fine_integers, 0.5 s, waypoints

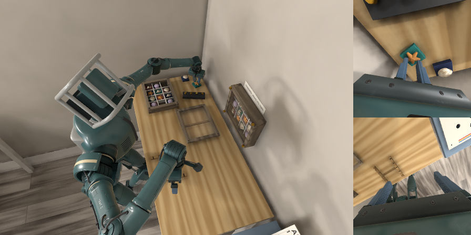R 358 -213 321, 0 0 -100, 0 -100 0, 110. L 480 671 42, 9 20 -98, -92 39 -1, 23. Base. Camera 376 -587 1180, -2 62 -78, 100 4 0
35783,-21329,32109,-31413,-7,-7,11000,47956,67062,4202,-16331,24561,1665,2255,0,0,0

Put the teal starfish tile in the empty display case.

35782,-21337,32110,-31413,-4,-4,11000,48049,67164,3601,-16309,24545,1660,0,3,-3,0
